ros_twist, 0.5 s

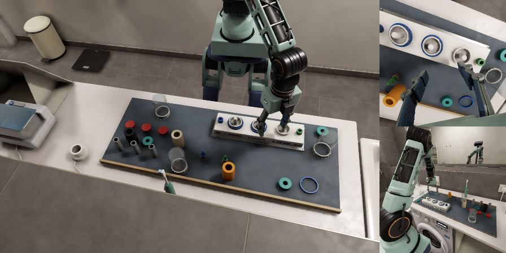R 508 171 122, 0 0 -100, -51 86 -1, 73. Base. Camera 1085 81 914, -55 -19 -81, -20 97 -9

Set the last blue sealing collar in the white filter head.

twist: {linear: {x: 0.162, y: 0.154, z: -0.050}, angular: {x: 0.00, y: 0.00, z: 0.23}}
gripper: {position: 0.073}
cmd_vel: {linear: {x: 0.000, y: 0.000}, angular: {z: 0.000}}
